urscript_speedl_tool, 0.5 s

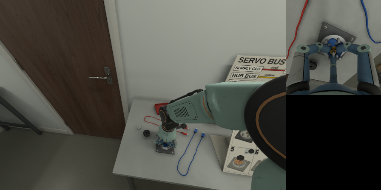R 122 596 287, 4 100 1, -24 2 -97, 19, tips 0 -17 132, 16 8 132, -15 9 132. Base. Camera 625, 0 66 75, 100 0 0

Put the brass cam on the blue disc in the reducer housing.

speedl(in_tool([0.001, -0.001, -0.024, 0.00, 0.00, 0.00]), a=5)
rq_move(217)
set_thumb([0.000, 0.000, 0.000])
set_index([0.000, 0.000, 0.000])
set_middle([0.000, 0.000, 0.000])
set_base([0.000, 0.000, 0.000])
